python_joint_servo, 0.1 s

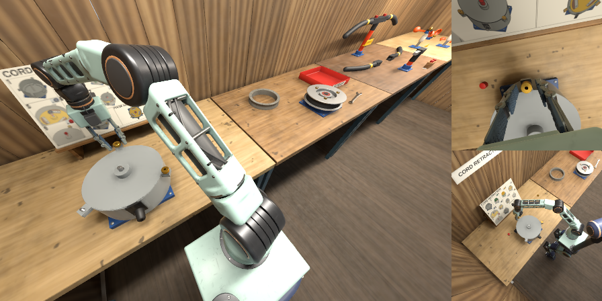R joints -13 44 22 63 -16 75 28, 587 262 1002, 0 0 -100, 10 -99 0, 46. Torso joints 329. Base. Camera -15 95 1461, 54 -34 -77, -52 -85 0
arm.servo_j([-0.234, 0.770, 0.389, 1.108, -0.279, 1.307, 0.491])
arm.gripper.move(0.046)
torso.move(0.329)
base.move(0.000, 0.000, 0.000)

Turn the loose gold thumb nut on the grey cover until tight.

arm.servo_j([-0.187, 0.790, 0.486, 1.102, -0.350, 1.325, 0.008])
